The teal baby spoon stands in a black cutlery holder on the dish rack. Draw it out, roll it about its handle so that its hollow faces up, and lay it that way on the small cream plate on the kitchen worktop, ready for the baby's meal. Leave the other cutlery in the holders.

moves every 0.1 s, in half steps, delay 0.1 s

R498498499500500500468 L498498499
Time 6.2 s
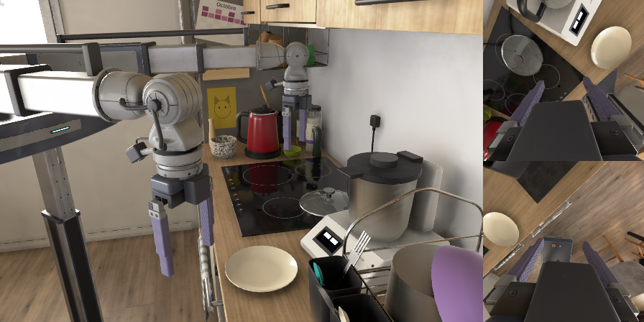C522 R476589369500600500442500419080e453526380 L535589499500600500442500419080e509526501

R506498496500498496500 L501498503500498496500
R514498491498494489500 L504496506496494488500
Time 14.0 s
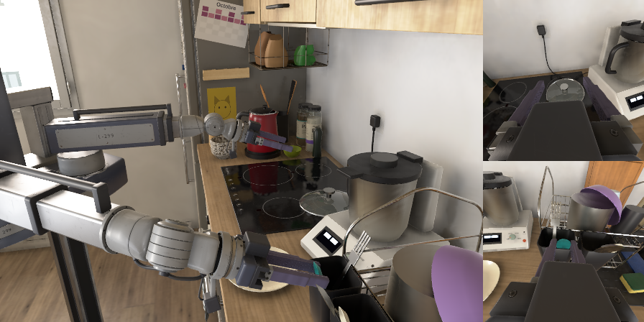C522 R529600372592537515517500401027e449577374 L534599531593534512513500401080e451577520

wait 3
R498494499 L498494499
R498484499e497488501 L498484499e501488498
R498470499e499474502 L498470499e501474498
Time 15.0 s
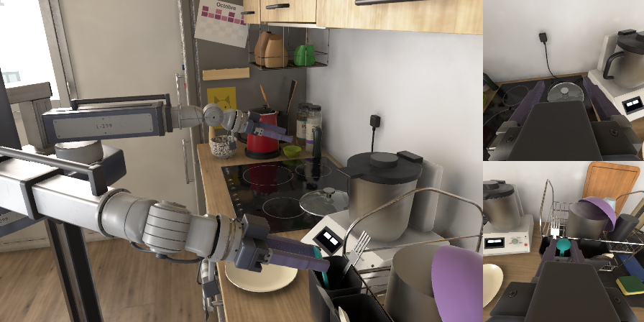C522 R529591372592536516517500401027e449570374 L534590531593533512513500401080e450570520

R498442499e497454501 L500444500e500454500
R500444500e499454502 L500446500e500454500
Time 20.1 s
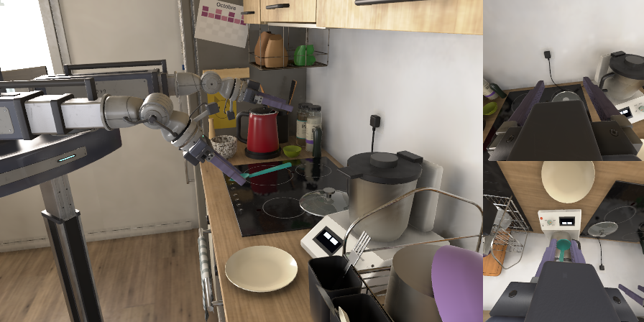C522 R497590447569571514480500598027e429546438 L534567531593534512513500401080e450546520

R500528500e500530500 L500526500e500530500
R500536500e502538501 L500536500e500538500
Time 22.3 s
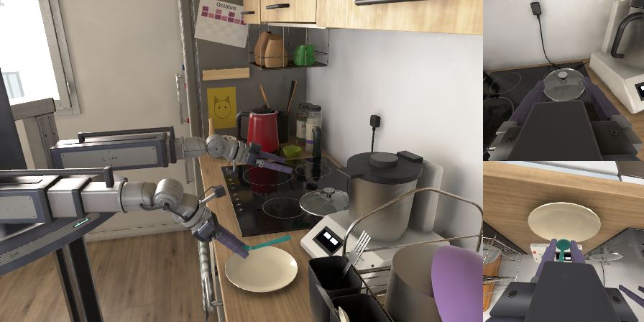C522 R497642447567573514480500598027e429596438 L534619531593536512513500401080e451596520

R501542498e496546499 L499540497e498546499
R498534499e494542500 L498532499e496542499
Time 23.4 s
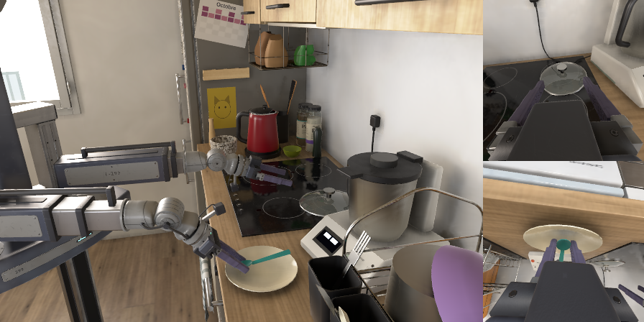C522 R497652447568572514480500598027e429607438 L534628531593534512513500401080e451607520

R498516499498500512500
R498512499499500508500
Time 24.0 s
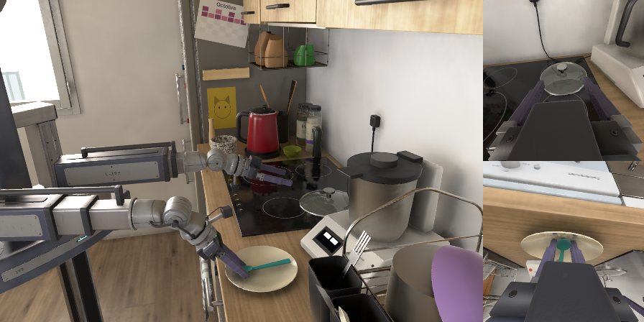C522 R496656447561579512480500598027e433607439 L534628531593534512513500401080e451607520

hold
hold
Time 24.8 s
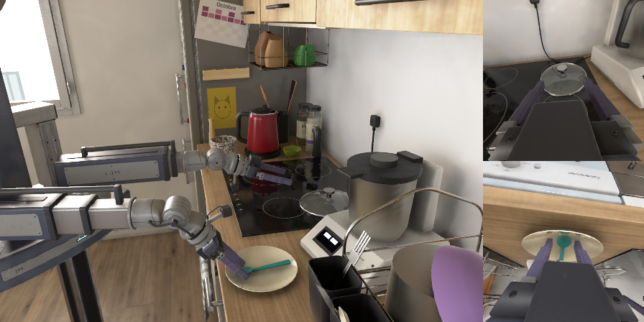C522 R496654446561578512480500598044e433606439 L534627531593534512513500401080e450606520

R498442499e494454498 L499440497e498454499
R499440497e493452497 L498440499e498452499
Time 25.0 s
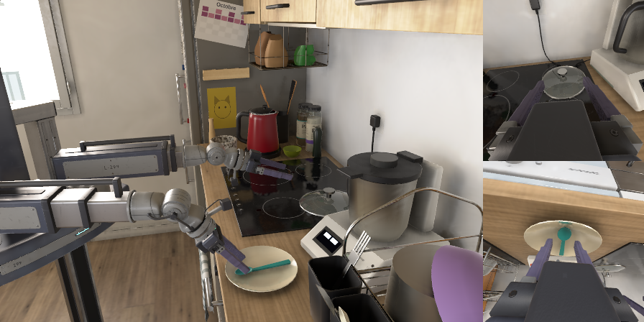C522 R497649447561578512480500598044e433602439 L534622531593534512513500401080e451602520

R499440497e494454498 L498440499e498454499
R501444498e498454499 L500444500e500454500
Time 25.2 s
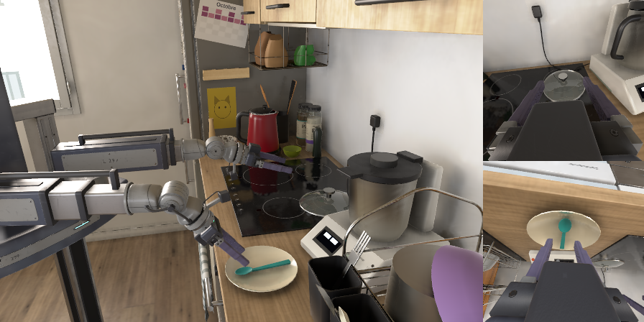C522 R496644446562577513480500598044e432596439 L534616531594533512513500401080e450596520

R498446499e500454500 L498446499e500454500
R498444499e498454499 L499446497e501454498
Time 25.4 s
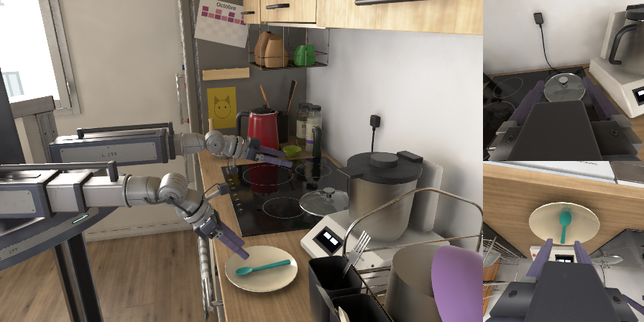C522 R497639446562577513480500598044e432591439 L534611531594532512513500401080e450591520

R498446499e500454500 L499446497e501454498
R500452500e504452500 L501454498e503452499
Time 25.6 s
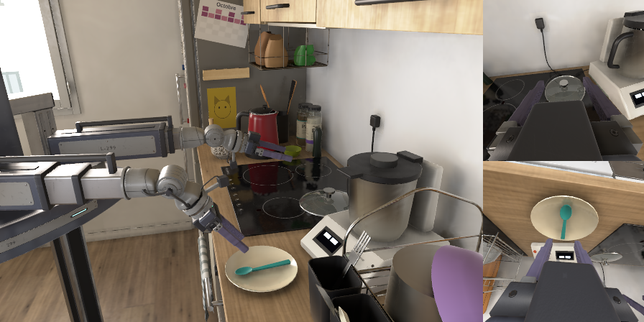C522 R496634447562577513480500598044e432587439 L534606531594533512513500401080e450587520

R500468500e508464501 L498468499e503464499
R499484497
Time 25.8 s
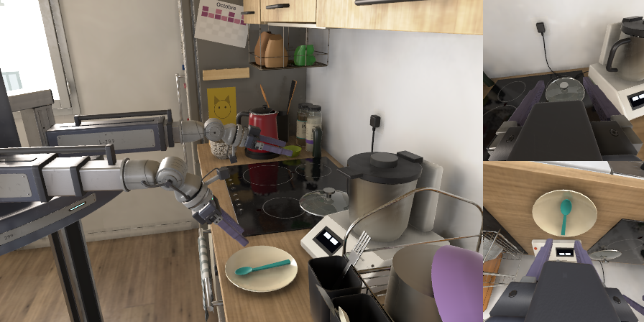C522 R496629447561578512480500598044e433582439 L534602531593534512513500401080e450582520

hold
R499500497
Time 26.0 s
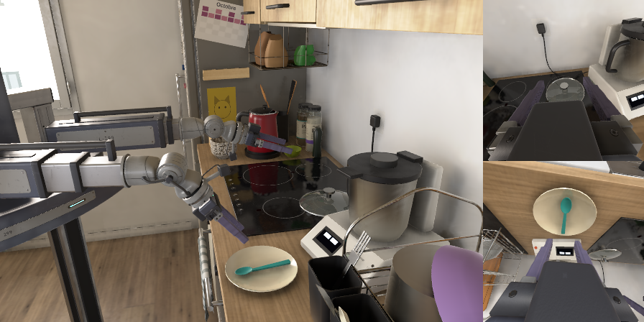C522 R496628446561578512480500598044e433579439 L534601531593534512513500401080e450579520

hold
hold
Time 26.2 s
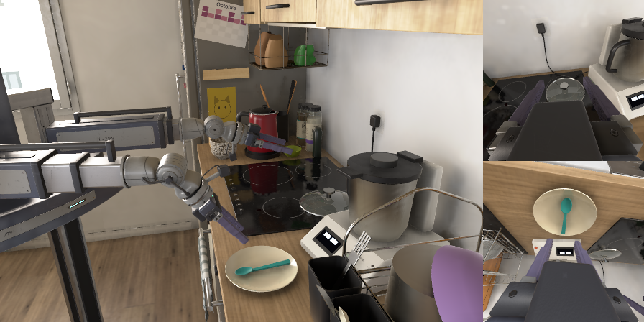C522 R496629446561578512480500598044e433579439 L534601531593534512513500401080e450579520

hold
hold
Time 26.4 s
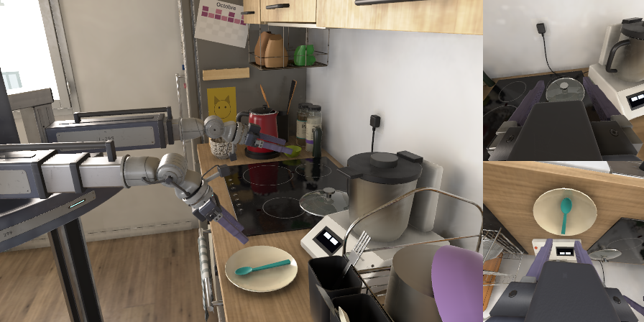C522 R496629446561578512480500598044e433579439 L534601531593534512513500401080e450579520

hold
hold
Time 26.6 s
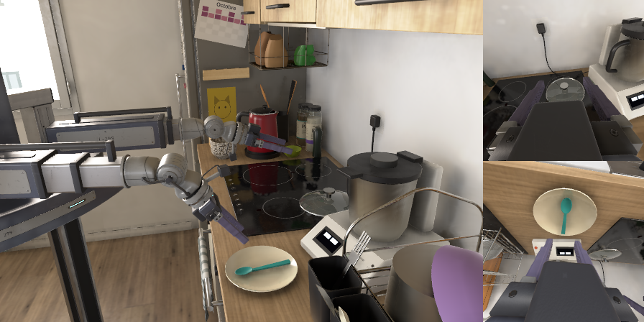C522 R496629446561578512480500598044e433579439 L534601531593534512513500401080e450579520

hold
hold
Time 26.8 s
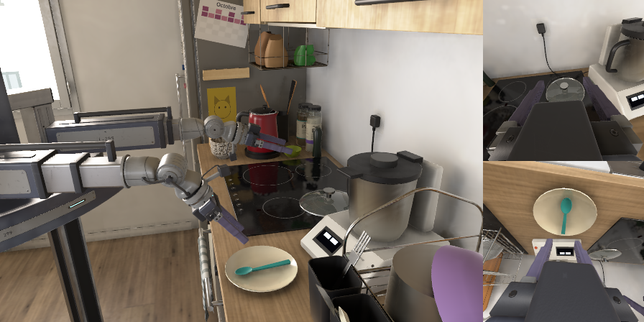C522 R496629446561578512480500598044e433579439 L534601531593534512513500401080e450579520

done
